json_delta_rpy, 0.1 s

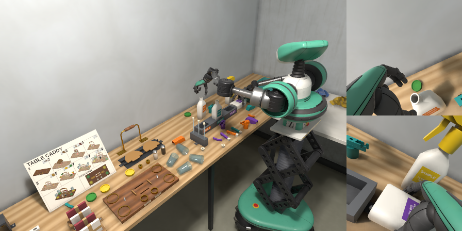R 550 -243 38, 3 21 -98, 100 -6 2, 94, tips 15 -8 124, 24 101 125, 6 102 125, -10 40 66, -21 39 60. L 681 80 226, 0 0 -100, -98 -21 0, 59, tips 15 -10 124, 23 -83 126, 6 -83 126, -10 -41 65, -21 -39 59. Base. Camera -483 1370 1100, 65 -55 -52, -68 -73 -7

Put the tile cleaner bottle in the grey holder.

{"right": {"position": {"x": -0.6, "y": -5.1, "z": -1.1}, "rotation": {"roll": 2.8, "pitch": 0.3, "yaw": -0.1}}}
